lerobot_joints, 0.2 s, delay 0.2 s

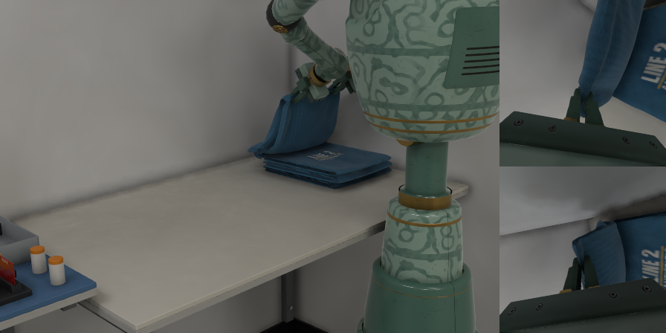R joints 34 6 -25 64 21 -45 109, 657 -140 255, 79 18 -58, -55 -19 -81, 7. L joints 72 0 -115 63 43 -79 48, 598 37 253, 80 18 -57, -54 -19 -82, 9. Torso joints 557. Base. Camera -1266 1029 614, 88 -39 -27, -41 -91 -2
{"right_j1.pos": 33.7, "right_j2.pos": 6.5, "right_j3.pos": -25.3, "right_j4.pos": 64.2, "right_j5.pos": 21.2, "right_j6.pos": -44.7, "right_j7.pos": 108.6, "right_grip.pos": 7, "left_j1.pos": 71.5, "left_j2.pos": 0.3, "left_j3.pos": -115.5, "left_j4.pos": 62.7, "left_j5.pos": 43.0, "left_j6.pos": -78.6, "left_j7.pos": 48.2, "left_grip.pos": 8, "t1.pos": 557.1, "forward.pos": 0.0, "left.pos": 0.0, "turn_left.pos": 0.0}

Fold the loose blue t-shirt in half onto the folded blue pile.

{"right_j1.pos": 28.8, "right_j2.pos": 8.0, "right_j3.pos": -24.9, "right_j4.pos": 67.5, "right_j5.pos": 20.3, "right_j6.pos": -43.3, "right_j7.pos": 108.4, "right_grip.pos": 4, "left_j1.pos": 68.0, "left_j2.pos": -0.9, "left_j3.pos": -115.7, "left_j4.pos": 62.8, "left_j5.pos": 41.8, "left_j6.pos": -80.7, "left_j7.pos": 50.9, "left_grip.pos": 5, "t1.pos": 557.1, "forward.pos": 0.0, "left.pos": 0.0, "turn_left.pos": 0.0}
